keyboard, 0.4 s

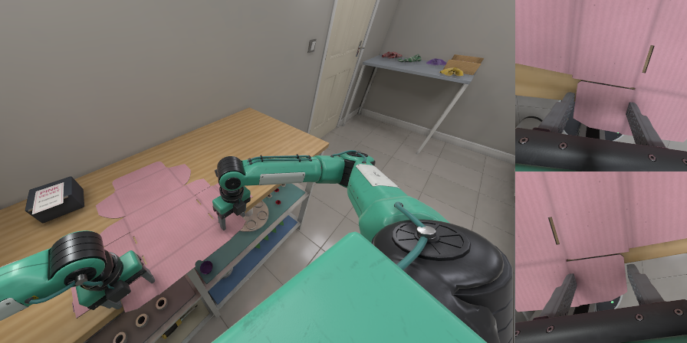R -82 555 363, -6 100 -3, 73 7 68, 70. L -314 554 151, 3 100 3, 73 -4 68, 72. Base. Head -34 43. Camera 567, 0 68 74, 100 0 0

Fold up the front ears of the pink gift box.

R> r18 L> d2 r18 w2 x2 B 0 0 -0.1
